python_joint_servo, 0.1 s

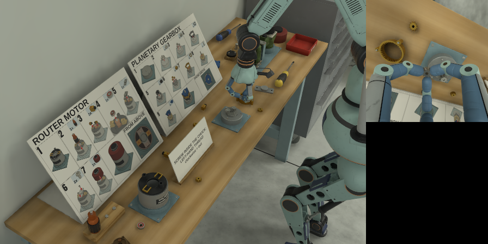R joints -27 20 123 -8 30 -48, 336 180 79, -1 -1 -100, 14 99 -1, 14, tips 0 -15 132, 13 7 133, -13 7 132. Torso joints 256. Base. Camera -172 1388 1086, 40 -64 -66, -84 -54 0
arm.servo_j([-0.469, 0.347, 2.141, -0.145, 0.532, -0.841])
arm.gripper.move(0.014)
arm.move_thumb(0.000, -0.015, 0.132)
arm.move_index(0.013, 0.007, 0.133)
arm.move_middle(-0.013, 0.007, 0.132)
torso.move(0.256)
base.move(0.000, 0.000, 0.000)

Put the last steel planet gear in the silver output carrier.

arm.servo_j([-0.536, 0.393, 2.073, -0.141, 0.560, -0.884])
arm.gripper.move(0.000)
arm.move_thumb(0.000, -0.011, 0.130)
arm.move_index(0.006, 0.002, 0.127)
arm.move_middle(-0.006, 0.004, 0.127)
